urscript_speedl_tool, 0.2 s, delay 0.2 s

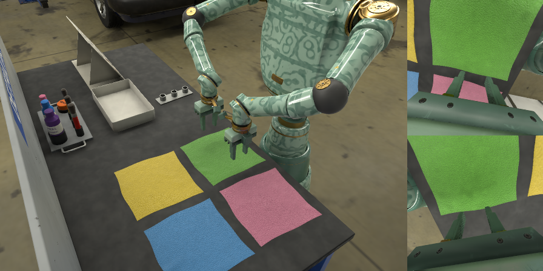R 25 803 1012, 0 100 0, -84 0 -54, 46. L 136 802 842, 2 100 0, 84 -2 55, 46. Base. Camera 885, 0 65 76, 100 0 0

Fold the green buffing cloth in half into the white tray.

speedl(in_tool([0.000, 0.005, 0.096, 0.00, 0.00, 0.00]), a=5) # right
rq_move(149) # right
speedl(in_tool([0.007, -0.008, 0.095, 0.00, -0.01, 0.02]), a=5) # left
rq_move(148) # left
set_base([0.000, 0.000, 0.00])
